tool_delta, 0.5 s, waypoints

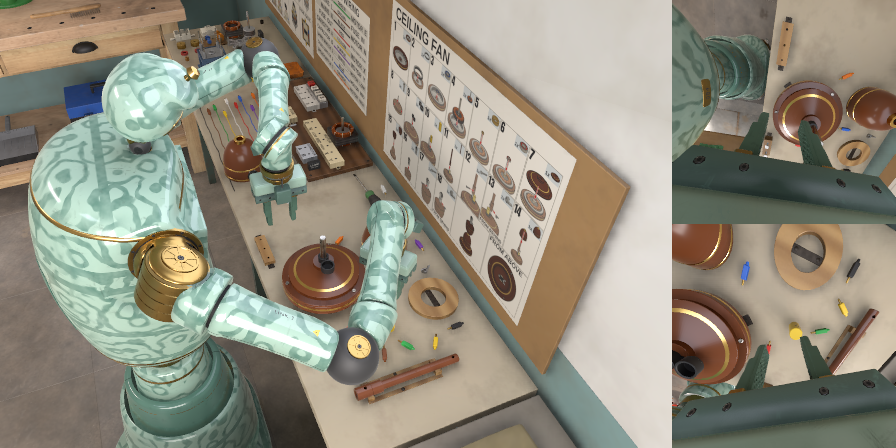R 105 980 812, 2 100 3, 85 0 -53, 45. L -127 880 935, -1 100 2, 94 1 34, 42. Base. Camera 1103, 0 70 72, 100 1 0

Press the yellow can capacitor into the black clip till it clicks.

R487512539500495511500 L500500501500499499500 B500500500
